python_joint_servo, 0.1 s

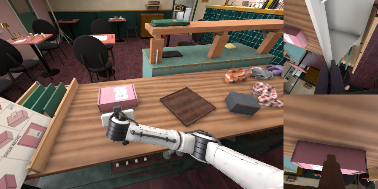R joints 40 7 -67 102 -11 -89 66, 550 24 63, 82 2 -57, -3 100 0, 0. L joints 124 117 -98 102 113 -75 -1, 387 528 254, 71 -36 -61, 1 87 -50, 3. Torso joints 335. Base. Head -12 42. Camera 152 -17 511, 73 -16 -67, -21 -98 0
right.servo_j([0.701, 0.117, -1.171, 1.779, -0.187, -1.549, 1.152])
right.gripper.move(0.000)
left.servo_j([2.159, 2.046, -1.705, 1.788, 1.979, -1.303, -0.014])
left.gripper.move(0.003)
torso.move(0.335)
base.move(0.000, 0.000, 0.000)
head.move(-0.211, 0.734)

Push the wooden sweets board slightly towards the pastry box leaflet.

right.servo_j([0.700, 0.138, -1.159, 1.801, -0.168, -1.550, 1.138])
left.servo_j([2.158, 2.039, -1.691, 1.787, 1.980, -1.313, -0.003])
left.gripper.move(0.000)
